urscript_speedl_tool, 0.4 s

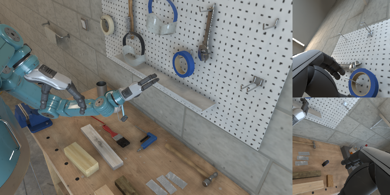R -237 422 559, 0 100 0, 100 0 -9, 96, tips 15 -12 123, 21 106 124, 4 106 125. L 29 518 859, 76 -4 65, -39 77 51, 48, tips 15 -15 124, 21 -78 125, 4 -78 125. Camera 980, 1 57 82, 100 -1 0

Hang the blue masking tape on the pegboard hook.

halt
